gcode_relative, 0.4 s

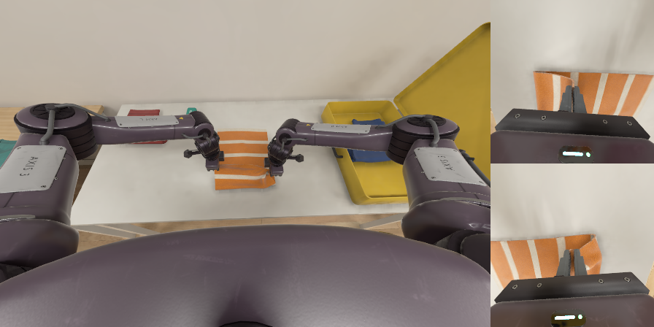R 467 -145 70, 13 0 -99, -99 1 -13, 7. L 496 108 89, 13 0 -99, 99 0 13, 3. Base. Head -3 60. Camera 123 -4 747, 49 -3 -87, -5 -100 0

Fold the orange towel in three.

T1 G91 G1 X17.0 Y2.3 Z-12.2 A0.1 B4.7 C0.0 S7.3
T2 G91 G1 X24.5 Y1.9 Z-19.7 A-0.3 B4.9 C-0.1 S0.0
